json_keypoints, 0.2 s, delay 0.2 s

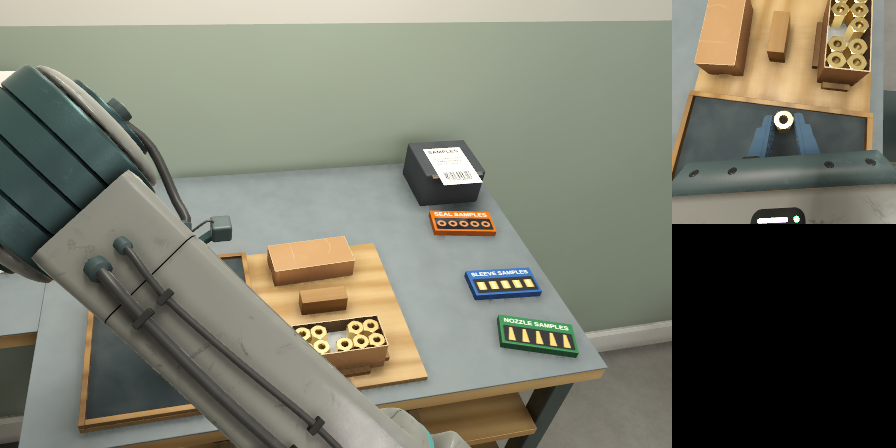R 532 115 854, 11 -56 -82, -98 -19 0, 24. Base. Camera -36 171 1509, 72 -25 -65, -25 -96 9
{"arm": {"points": [518.3, 182.2, 952.6, 553.3, 119.4, 854.0, 509.7, 111.0, 853.8]}, "base": [0.0, 0.0, 0.000]}

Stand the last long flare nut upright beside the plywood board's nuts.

{"arm": {"points": [513.4, 204.6, 917.5, 548.2, 125.0, 832.6, 511.3, 117.9, 832.5]}, "base": [0.1, 0.0, 0.000]}
